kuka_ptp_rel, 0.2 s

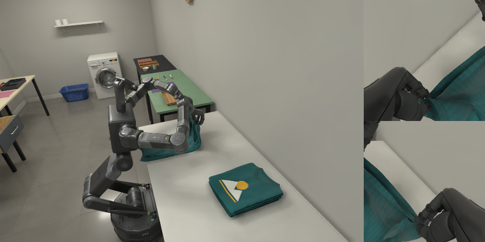R joints 96 37 -69 107 62 -86 53, 541 -107 1022, 7 2 -100, 97 21 7, 0, tips 14 33 124, 24 45 124, 5 47 126, -13 47 122, -28 49 109. L joints 117 38 -96 107 71 -72 64, 542 103 1024, 7 -1 -100, -98 16 -7, 0, tips 15 -36 124, 21 -50 126, 4 -48 125, -13 -47 122, -28 -49 110. Torso joints 223. Base. Camera 78 -1378 1817, 23 84 -50, 95 -30 -7

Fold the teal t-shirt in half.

R: PTP_REL {A1 1.58, A2 0.82, A3 1.39, A4 3.73, A5 0.83, A6 -2.49, A7 2.17}
L: PTP_REL {A1 2.62, A2 0.21, A3 1.06, A4 3.66, A5 0.13, A6 -4.60, A7 5.30}
